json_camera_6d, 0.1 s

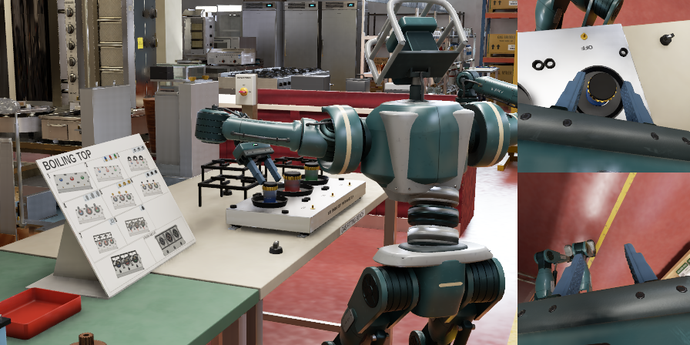R 672 -93 2423, 1 98 18, 97 -5 25, 58. L 30 17 2141, 48 79 -39, -74 12 -67, 53. Base. Camera 1362, 0 -98 -18
{"right": {"position": [0.672, -0.093, 2.423], "rotation": [-0.254, -0.173, 0.952, 0.967, -0.054, 0.249], "gripper": 0.058}, "left": {"position": [0.030, 0.017, 2.141], "rotation": [0.476, -0.607, -0.636, -0.737, 0.120, -0.665], "gripper": 0.053}, "base": [0.000, 0.000, 0.000]}

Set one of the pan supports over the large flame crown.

{"right": {"position": [0.672, -0.093, 2.423], "rotation": [-0.254, -0.173, 0.952, 0.967, -0.053, 0.249], "gripper": 0.058}, "left": {"position": [0.030, -0.008, 2.143], "rotation": [0.598, -0.583, -0.550, -0.657, 0.037, -0.753], "gripper": 0.053}, "base": [0.000, 0.000, 0.000]}
